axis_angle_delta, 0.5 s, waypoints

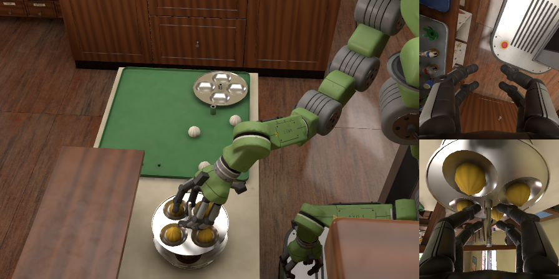R 529 314 942, 55 28 -79, -46 89 0, 26, tips 19 -21 146, 18 21 147, -18 21 146, -18 -20 147. L 213 188 560, 0 0 -100, -94 -34 0, 39, tips 18 27 147, 18 -27 147, -18 -27 147, -18 27 147. Base. Camera 397 997 1889, 8 -70 -71, -99 -12 1

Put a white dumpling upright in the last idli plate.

right position: 0.0 -0.4 8.4; rotation: -0.49 -0.44 -0.75 0.3; gripper: 4.1; thumb: 0.0 -0.7 0.0; index: 0.0 0.7 0.0; middle: 0.0 0.7 0.0; ring: 0.0 -0.8 0.0
left position: 0.0 0.0 0.0; gripper: 3.9; thumb: 0.0 0.0 0.0; index: 0.0 -0.1 0.0; middle: 0.0 -0.1 0.0; ring: 0.0 0.0 0.0
base: 0.0 0.0 0.0
